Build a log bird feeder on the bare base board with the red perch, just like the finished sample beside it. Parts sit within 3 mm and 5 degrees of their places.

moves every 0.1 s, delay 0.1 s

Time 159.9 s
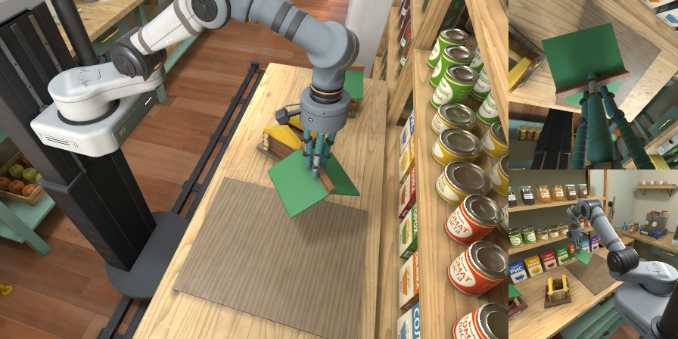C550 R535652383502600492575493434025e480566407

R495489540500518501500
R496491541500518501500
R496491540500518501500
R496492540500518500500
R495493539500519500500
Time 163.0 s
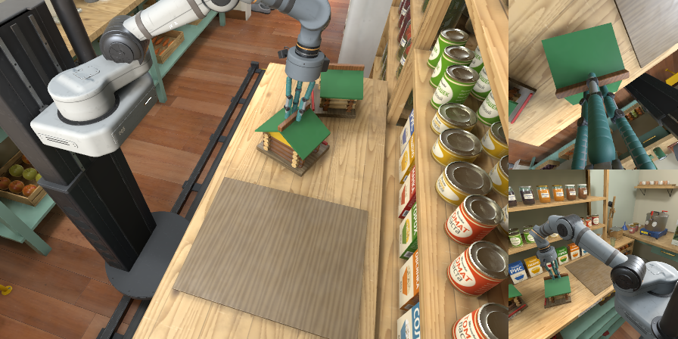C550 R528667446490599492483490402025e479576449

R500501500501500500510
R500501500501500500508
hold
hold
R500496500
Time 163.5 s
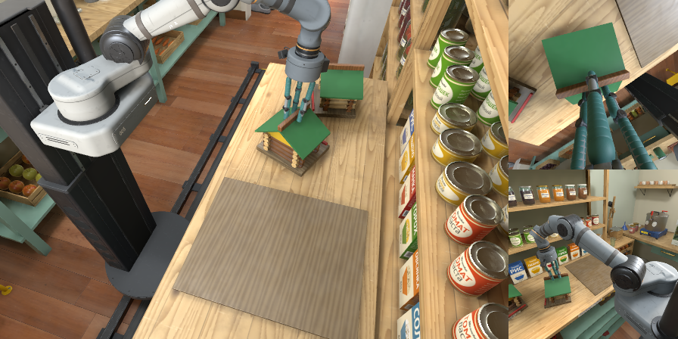C550 R528667446490599492483491402033e479576449

R500488500
R500478500500500500527
R499469500
R495464501501500499500
R487463504502500497500
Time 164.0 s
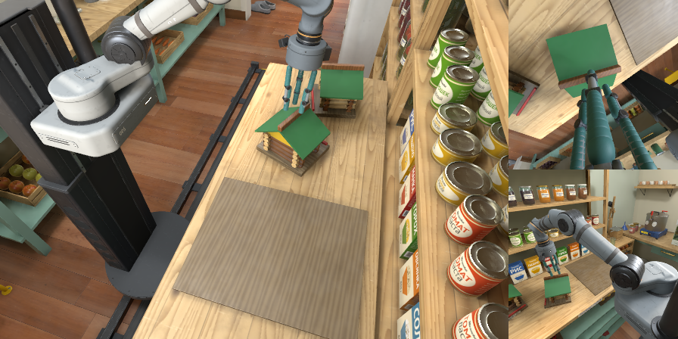C550 R527656446491599493483491402042e477571448

R481466507503500496500
R478472508504500495500
R481480506503500496500
R486488504502500497500
R492494503
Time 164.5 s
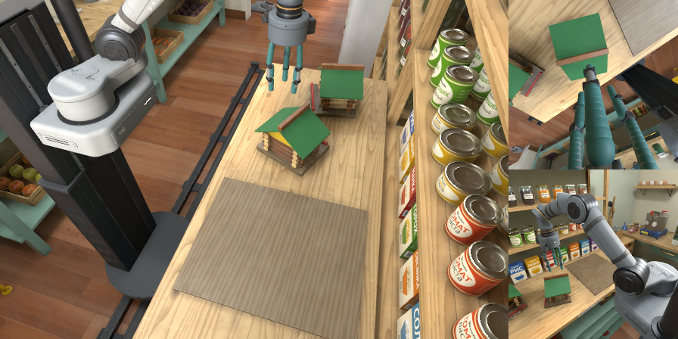C550 R518641450500600499483499401060e461556449

R496497502
hold
hold
hold
R500501500501500500500
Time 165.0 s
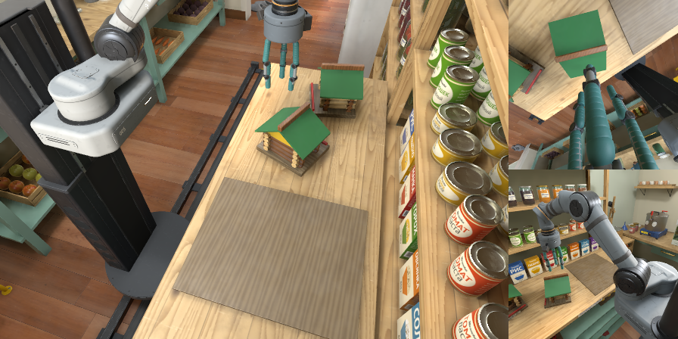C550 R516639450500600499483499402060e458554449

hold
hold
hold
hold
hold
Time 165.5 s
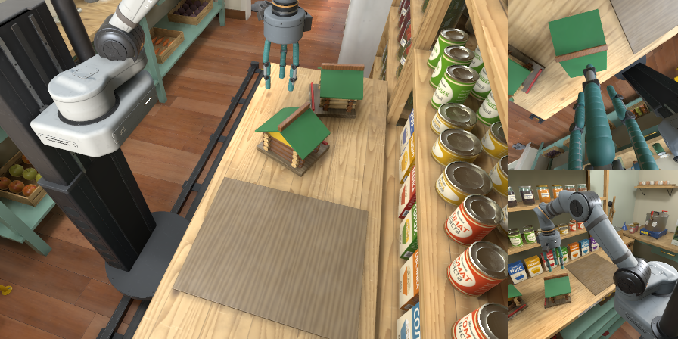C550 R516640450500600500483500402060e458554449

hold
hold
hold
hold
hold
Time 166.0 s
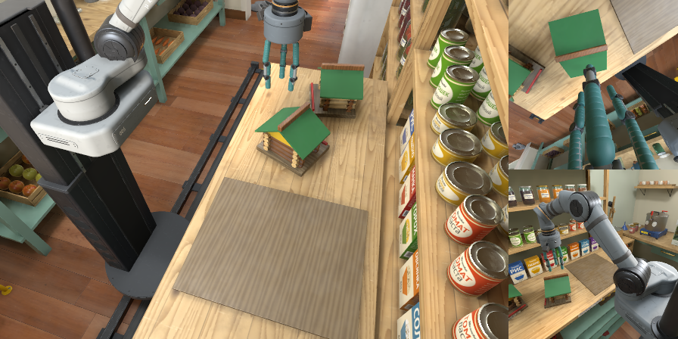C550 R516640450500600500483500402060e458554449

done
